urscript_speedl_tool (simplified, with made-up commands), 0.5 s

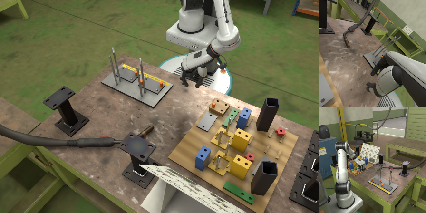R 113 862 883, -1 100 1, -99 -1 17, 15, tips 22 41 176, 22 92 178, 9 61 105, -14 57 94, -30 55 85. Base. Camera 981, -4 76 65, 100 5 0

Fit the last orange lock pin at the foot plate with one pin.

speedl(in_tool([0.076, -0.192, 0.011, -0.01, 0.00, 0.23]), a=5)
rq_move(227)
set_thumb([0.000, 0.000, 0.000])
set_index([0.000, 0.000, 0.000])
set_middle([0.000, 0.000, 0.000])
set_ring([0.000, 0.000, 0.000])
set_little([0.000, 0.000, 0.000])
set_base([0.000, 0.000, 0.000])
